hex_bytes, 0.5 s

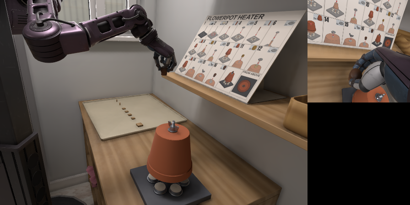R 46 136 700, 6 95 30, 99 -1 -16, 19, tips 13 22 104, 20 54 105, 5 55 105, -9 35 47, -18 35 43. Base. Camera 1319, 2 37 93, 100 -5 0

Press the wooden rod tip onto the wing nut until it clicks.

4EC89E7B77697E5A10F0A800800800800800800800800800800800800800800800800800800
